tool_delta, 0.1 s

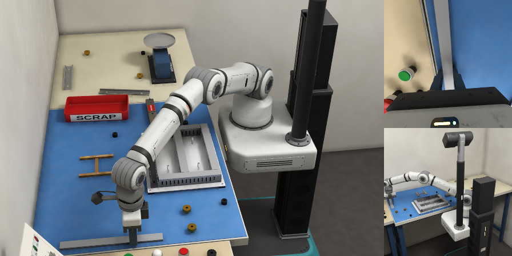R -156 1094 1047, -1 100 0, -13 0 99, 24. Base. Camera 1959, 0 57 82, 100 0 0

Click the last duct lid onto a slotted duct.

R500500492500500500476 B500500500
